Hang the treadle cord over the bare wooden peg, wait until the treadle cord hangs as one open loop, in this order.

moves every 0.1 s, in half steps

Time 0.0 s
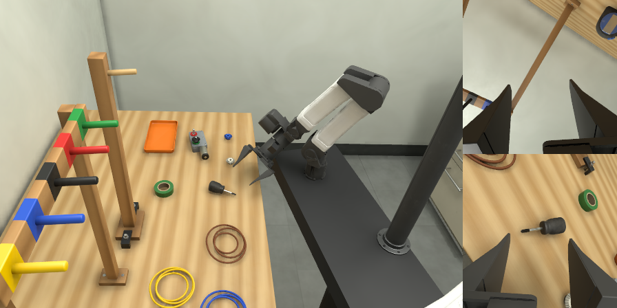C539 R515699470430563465430453554075 L515663314401515503505553415075

hold
R500500496504496500500
R500498488508492502492
R500498476520480502500
R500502460534468502492
R500506446546458502500
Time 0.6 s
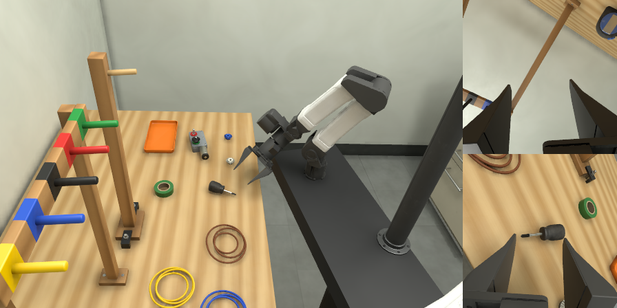C539 R514698467431563463428448546061 L515663314401515503505553415075

R502510436556450504493
R504514434562446504500
R502514436568446506494
R500516438570446510500
R502518440570444512493
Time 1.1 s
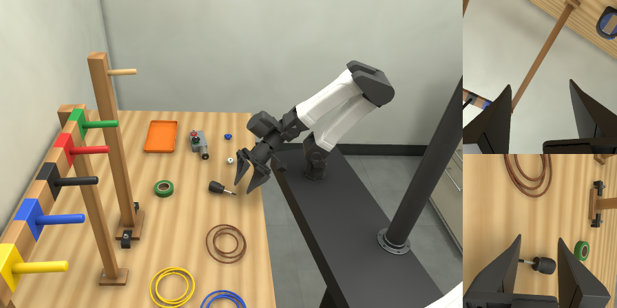C539 R514696451441571461424435499048 L515663314401515503505553415075

R500522442570444514500
R496522442570442518494
R494522442570442522500
R492524444568442524493
R492522444568442528500
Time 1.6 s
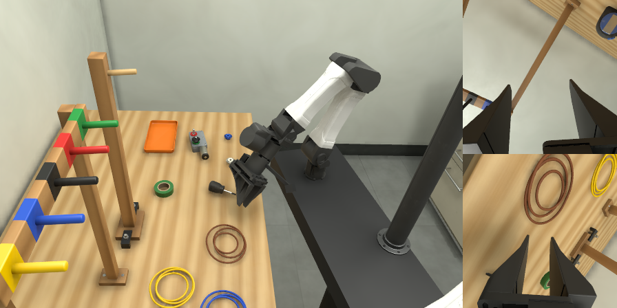C539 R514698436447578466441437449028 L515663314401515503505553415075

R492522442566440530495
R490520440564438532500
R486518440564438534500
R484516438562436536500
R482514436560436538500
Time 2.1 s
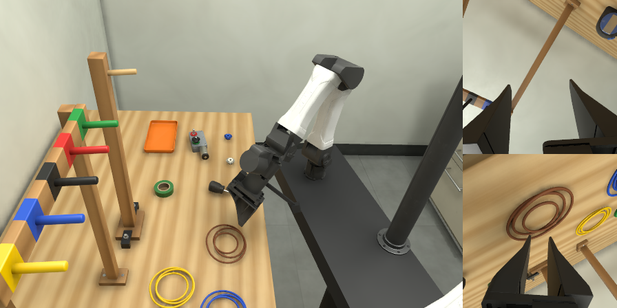C539 R514702421446579473477455414023 L515663314401515503505553415075

R482516436558436540500
R482516434556436542497
R480516438552438542500
R478514444548444542500
R476508456538454536500
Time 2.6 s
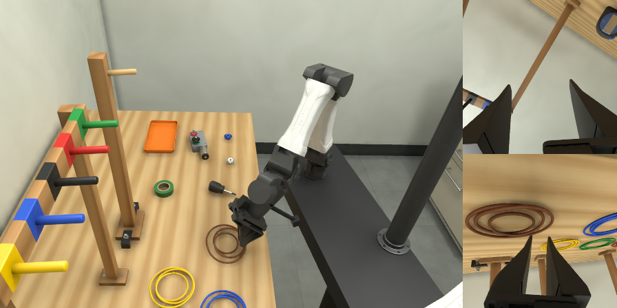C539 R514706409441577475516480403020 L515663314401515503505553415075

R476502466530464530500
R478496478520476522500
hold
hold
R490496498
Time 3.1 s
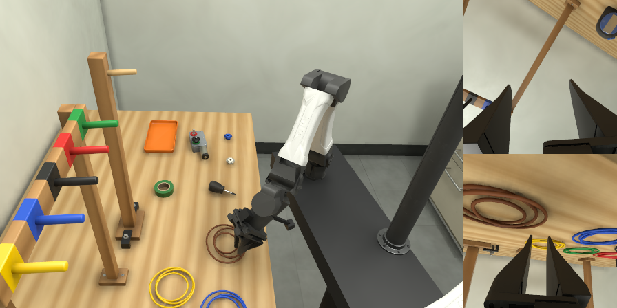C539 R512707404436572474536498407020 L515663314401515503505553415075

hold
R490502492
R484512486
R476524476498500504500
R470534468
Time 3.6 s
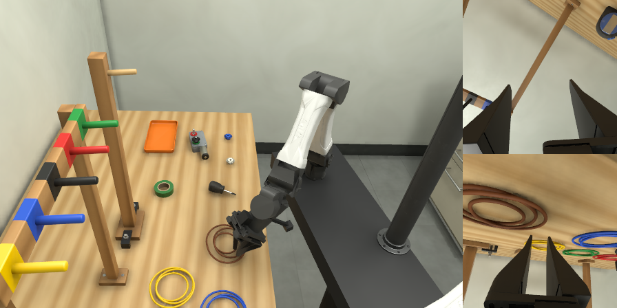C539 R511709403436572475536500407020 L515663314401515503505553415075

R472534468
R478526474
R486518484
R490512490
R492508494
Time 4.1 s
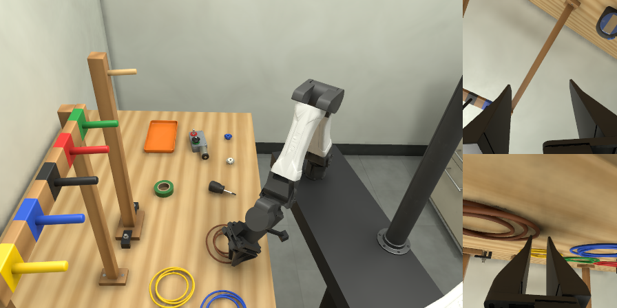C539 R508715400435572475536500407020 L515663314401515503505553415075

R494508496
hold
hold
R496500498498498502496
R496498498
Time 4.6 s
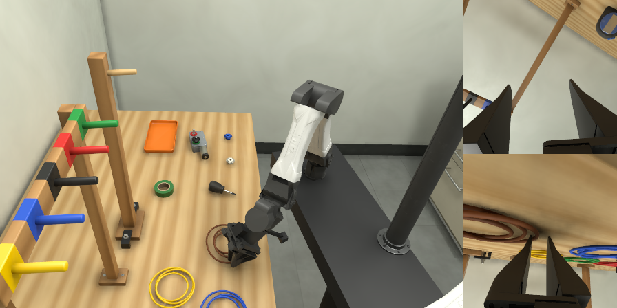C539 R508715399435571474536499407016 L515663314401515503505553415075

R498496498498500500494
R498494498
R498496498500500500491
hold
R500496500
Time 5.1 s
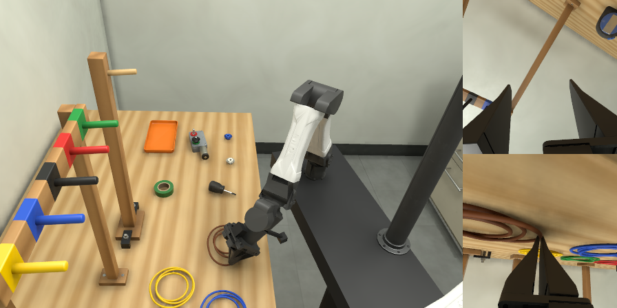C539 R507715399434571473536498407002 L515663314401515503505553415075

R498484506
R496466512502498500500
R494432522502498502500
R494402532504496504500
R496378542508494504500
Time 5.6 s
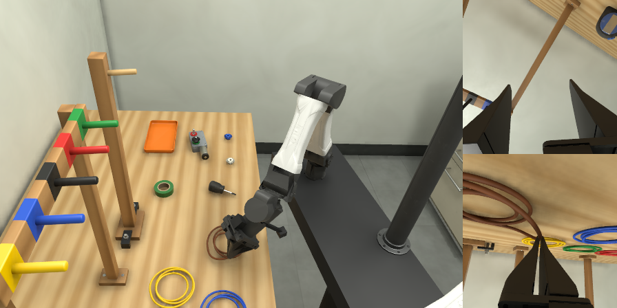C539 R505706400433569472536497407002 L515663314401515503505553415075

R498366550512492504500
R500362556518490506500
R502362560522488506500
R502360560526486508500
R502354560528484510500
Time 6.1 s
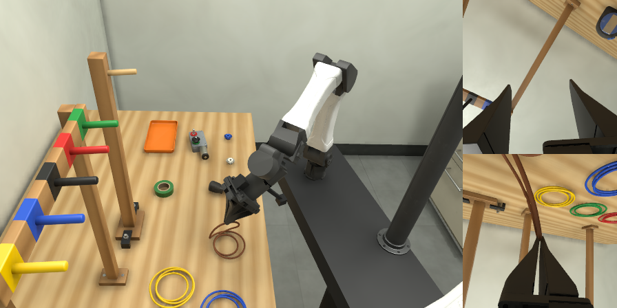C539 R502677406428562470539501408002 L515663314401515503505553415075

R504350560530484514500
R504350560532482516500
R502356560534482520500
R494360558538480524500
R482364556542476532500
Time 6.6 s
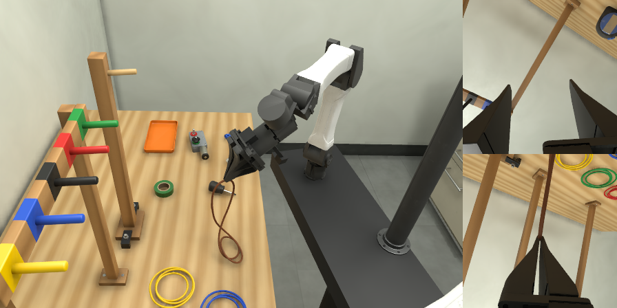C539 R500646412422555468546515412002 L515663314401515503505553415075

R466364554546472540500
R448362554550466552500
R430358552554462562500
R416356545557456572500
R406346535555448578500
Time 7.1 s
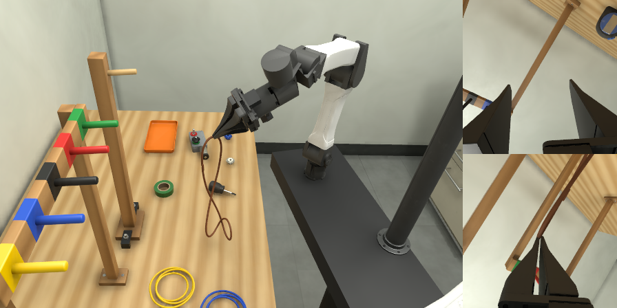C539 R491622422414540468550547427002 L515663314401515503505553415075

R402338525555444584500
R406334517553440586500
R416340509549442584500
R428354503547444578500
R442376496542450568500
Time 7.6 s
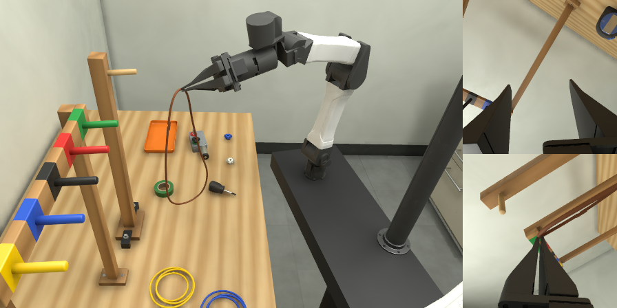C539 R476600430412517455538581455002 L515663314401515503505553415075

R456396494536456558500
R472420488528464546500
R484442486520470534500
R494460484512478524500
R500474486
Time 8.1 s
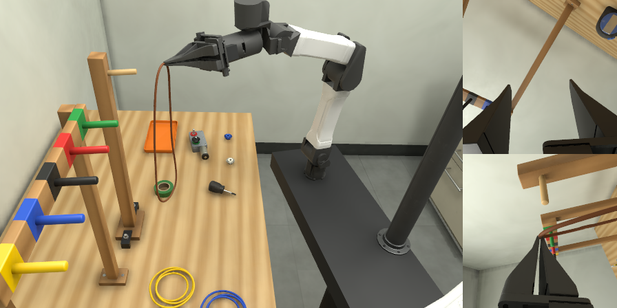C539 R467585432420503440520595478002 L515663314401515503505553415075

hold
hold
hold
hold
hold
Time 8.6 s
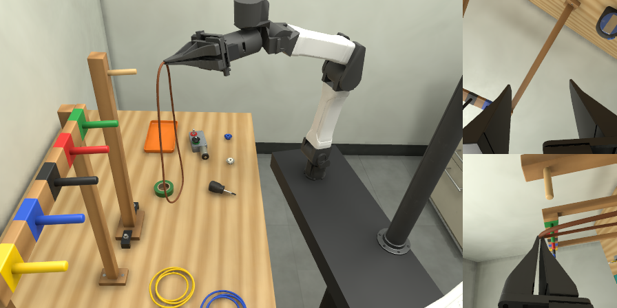C539 R468584430422502437518596480002 L515663314401515503505553415075

R486488500
R470486504
R448482508
R430480510
R420482507
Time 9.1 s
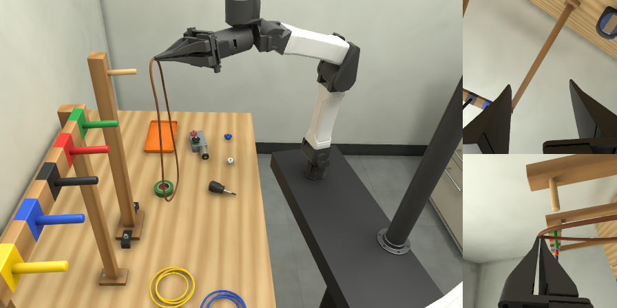C539 R461582432422500438517596479002 L515663314401515503505553415075

R418490505
R426502501
R436514502
R454524502
R470532506
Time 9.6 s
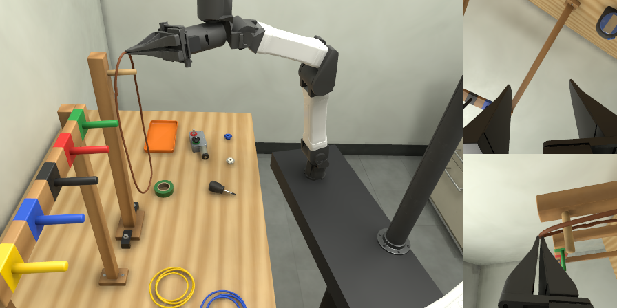C539 R447582434422499438516596479002 L515663314401515503505553415075

R486534508
R494532510
R500518512
R502502510
hold
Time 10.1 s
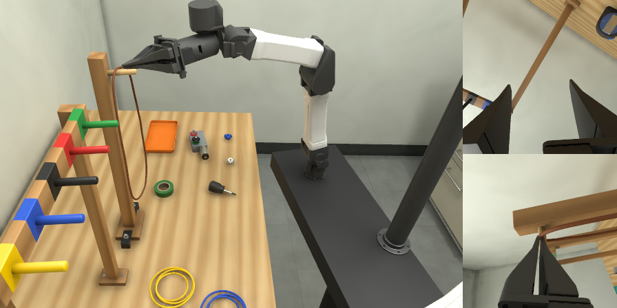C539 R445590436422503437520596480002 L515663314401515503505553415075

hold
hold
R504486500
hold
R504490500500498504528
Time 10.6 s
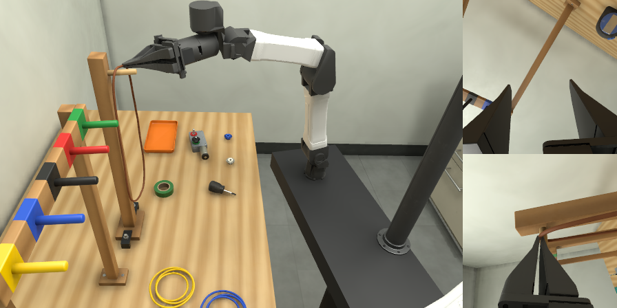C539 R445590437422501437518596480002 L515663314401515503505553415075

hold
hold
hold
R504490498500498504504
R512492500
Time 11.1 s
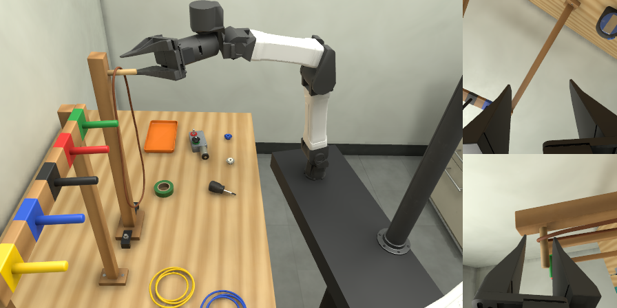C539 R445590437422501437518596480034 L515663314401515503505553415075

R522494502500498504513
R544496508
R566496514500498506514
R588498517
R602500517500498506510
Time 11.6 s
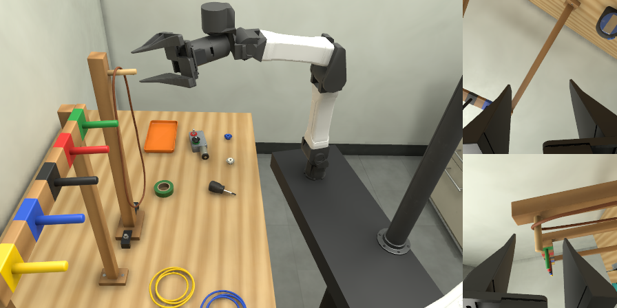C539 R453591439422502437519596480061 L515663314401515503505553415075

R602500515
R594500515500500506504
R574500513
R554500510
R532498510
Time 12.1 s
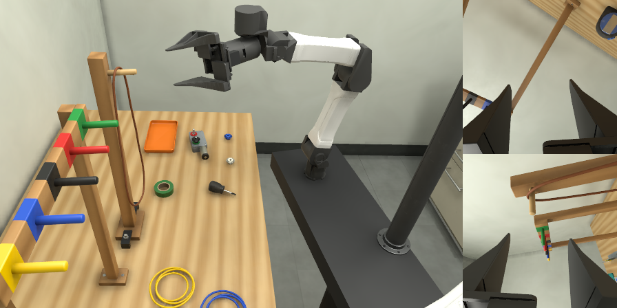C539 R470593441423501436518596480075 L515663314401515503505553415075

hold
R506496506
R502496504
hold
hold
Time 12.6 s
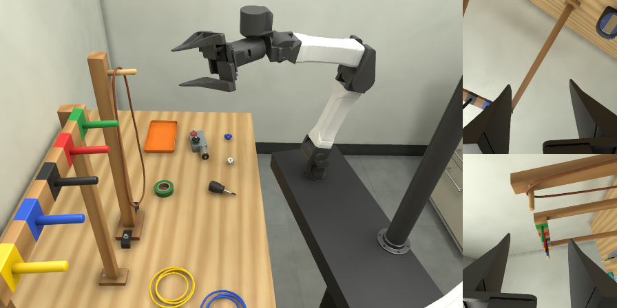C539 R472593441423501436518596480075 L515663314401515503505553415075

hold
hold
hold
hold
hold
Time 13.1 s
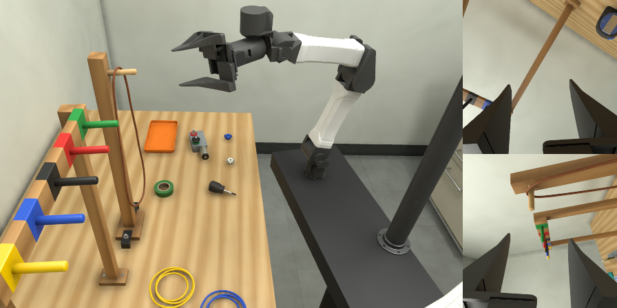C539 R472593441423501436518596480075 L515663314401515503505553415075

hold
hold
hold
hold
hold
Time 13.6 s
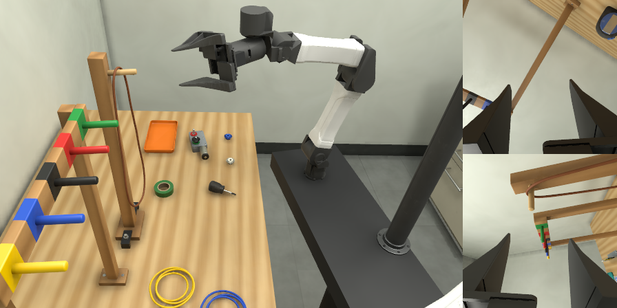C539 R472593441423501436518596480075 L515663314401515503505553415075

hold
hold
hold
hold
hold
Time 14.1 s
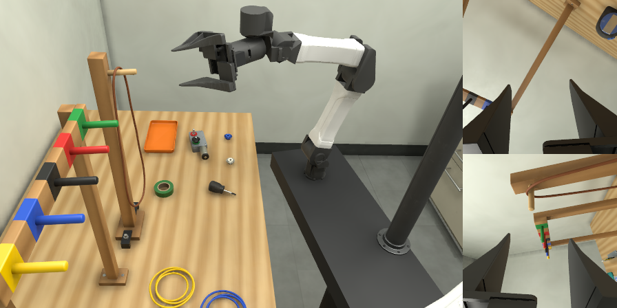C539 R472593441423501436518596480075 L515663314401515503505553415075

hold
hold
hold
hold
hold
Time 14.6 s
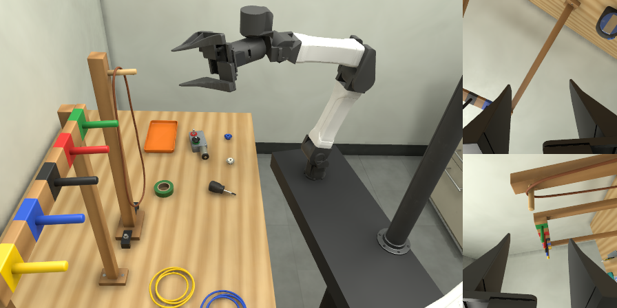C539 R472593441423501436518596480075 L515663314401515503505553415075

done
